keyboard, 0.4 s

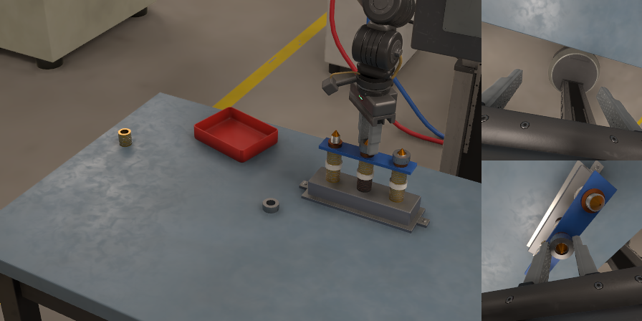R 244 850 1338, 0 100 0, -29 0 96, 32. L 641 734 1357, 0 100 0, -89 0 46, 110. Base. Camera 1851, 0 55 83, 100 1 0

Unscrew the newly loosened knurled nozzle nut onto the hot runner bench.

R> q49 x6
